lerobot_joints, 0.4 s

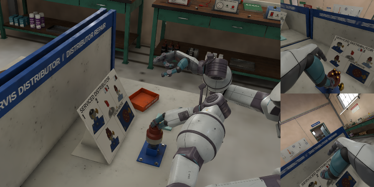R joints 93 48 -29 140 20 -92 119, 705 -181 395, 78 54 -32, 61 -76 23, 45, tips 22 13 153, 21 103 154, 8 54 93. L joints 125 36 -74 139 46 -109 147, 635 0 233, 47 -48 -74, -71 -70 0, 51, tips 22 -9 153, 22 -107 154, 9 -54 93. Torso joints 286. Camera 505 1035 1005, 19 -83 -53, -96 -27 8
{"right_j1.pos": 92.6, "right_j2.pos": 47.6, "right_j3.pos": -28.6, "right_j4.pos": 140.1, "right_j5.pos": 20.4, "right_j6.pos": -91.5, "right_j7.pos": 118.6, "right_grip.pos": 38, "right_thumb_x.pos": 21.7, "right_thumb_y.pos": 13.2, "right_thumb_z.pos": 153.4, "right_index_x.pos": 21.4, "right_index_y.pos": 103.1, "right_index_z.pos": 154.4, "right_middle_x.pos": 8.5, "right_middle_y.pos": 54.4, "right_middle_z.pos": 93.1, "left_j1.pos": 124.7, "left_j2.pos": 36.0, "left_j3.pos": -73.9, "left_j4.pos": 138.6, "left_j5.pos": 46.2, "left_j6.pos": -109.5, "left_j7.pos": 147.2, "left_grip.pos": 43, "left_thumb_x.pos": 21.7, "left_thumb_y.pos": -8.9, "left_thumb_z.pos": 152.8, "left_index_x.pos": 21.5, "left_index_y.pos": -106.9, "left_index_z.pos": 154.4, "left_middle_x.pos": 8.6, "left_middle_y.pos": -54.4, "left_middle_z.pos": 93.0, "t1.pos": 286.1}

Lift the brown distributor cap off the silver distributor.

{"right_j1.pos": 92.5, "right_j2.pos": 47.6, "right_j3.pos": -28.6, "right_j4.pos": 140.0, "right_j5.pos": 20.4, "right_j6.pos": -91.4, "right_j7.pos": 118.6, "right_grip.pos": 38, "right_thumb_x.pos": 21.7, "right_thumb_y.pos": 13.2, "right_thumb_z.pos": 153.4, "right_index_x.pos": 21.3, "right_index_y.pos": 103.3, "right_index_z.pos": 154.4, "right_middle_x.pos": 8.5, "right_middle_y.pos": 54.4, "right_middle_z.pos": 93.2, "left_j1.pos": 122.4, "left_j2.pos": 34.5, "left_j3.pos": -76.3, "left_j4.pos": 137.0, "left_j5.pos": 42.1, "left_j6.pos": -108.4, "left_j7.pos": 147.4, "left_grip.pos": 42, "left_thumb_x.pos": 21.7, "left_thumb_y.pos": -9.9, "left_thumb_z.pos": 152.8, "left_index_x.pos": 21.5, "left_index_y.pos": -105.9, "left_index_z.pos": 154.4, "left_middle_x.pos": 8.9, "left_middle_y.pos": -54.5, "left_middle_z.pos": 92.9, "t1.pos": 286.1}
